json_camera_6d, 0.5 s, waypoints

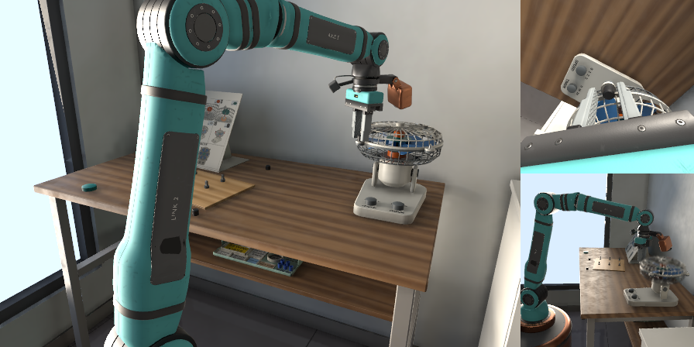R 275 -105 1070, -1 95 31, -32 -30 90, 32. Base. Camera 441, 0 -95 -32
{"arm": {"position": [0.275, -0.105, 1.070], "rotation": [-0.948, 0.096, -0.305, -0.319, -0.300, 0.899], "gripper": 0.032}, "base": [0.000, 0.000, 0.000]}

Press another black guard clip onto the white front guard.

{"arm": {"position": [0.235, -0.150, 1.108], "rotation": [-1.000, 0.003, -0.006, -0.006, -0.315, 0.949], "gripper": 0.032}, "base": [0.000, 0.000, 0.000]}
